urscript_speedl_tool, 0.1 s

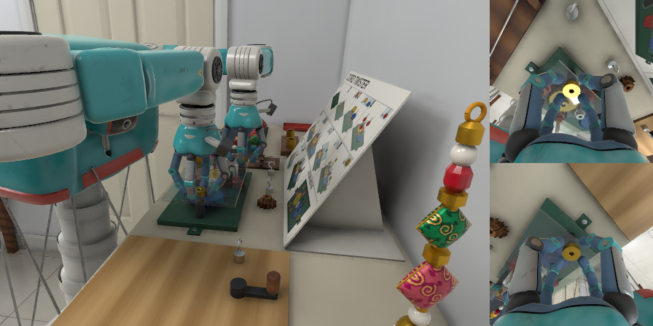R -76 248 530, 0 100 1, -98 0 18, 34, tips 0 -23 123, 24 0 123, 0 24 123, -24 0 123. L 2 246 715, 0 100 0, 99 0 -11, 35, tips 0 24 123, 24 0 123, 0 -24 123, -24 0 123. Base. Camera 314, 1 34 94, 100 -3 0

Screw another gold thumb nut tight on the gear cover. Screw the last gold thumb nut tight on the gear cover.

speedl(in_tool([0.003, 0.004, 0.002, 0.00, -0.01, -2.18]), a=5) # right
rq_move(195) # right
set_thumb([0.000, 0.031, 0.000]) # right
set_index([-0.034, 0.000, 0.000]) # right
set_middle([0.000, -0.035, 0.000]) # right
set_ring([0.031, 0.000, 0.000]) # right
speedl(in_tool([0.000, 0.000, 0.000, 0.04, -0.01, -2.16]), a=5) # left
rq_move(194) # left
set_thumb([0.000, -0.042, -0.001]) # left
set_index([-0.034, 0.000, 0.000]) # left
set_middle([0.000, 0.036, -0.001]) # left
set_ring([0.033, 0.000, -0.001]) # left
set_base([0.000, 0.000, 0.00])
